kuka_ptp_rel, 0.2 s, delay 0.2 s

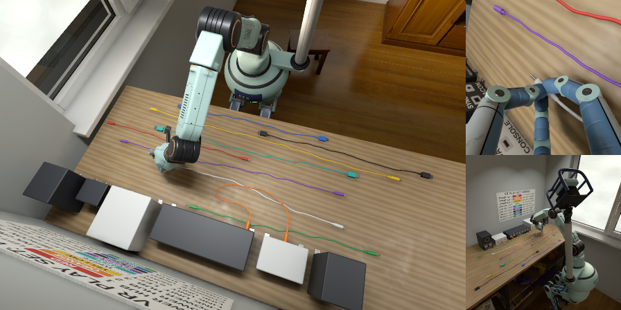R joints 4 30 82 136 -63 112, 548 -194 831, -4 -63 -78, 4 78 -63, 0, tips 0 -3 141, 9 2 144, -9 2 144. Torso joints 97. Base. Camera 789 226 1649, -38 -18 -91, -31 95 -6

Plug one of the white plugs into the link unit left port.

PTP_REL {A1 -2.38, A2 -4.20, A3 3.64, A4 -1.46, A5 2.67, A6 -3.85}
GRIP(24.0)
